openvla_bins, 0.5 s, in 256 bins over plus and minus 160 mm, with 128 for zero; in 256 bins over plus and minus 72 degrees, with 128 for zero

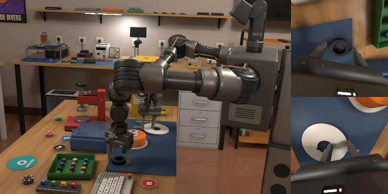R 11 155 1623, -11 95 30, -96 -2 -28, 45. L -110 255 1295, -3 96 29, -89 -16 43, 78. Camera 643, 3 -96 -29

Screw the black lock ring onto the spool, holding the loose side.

128 128 128 128 128 128 81 128 128 128 128 128 128 108
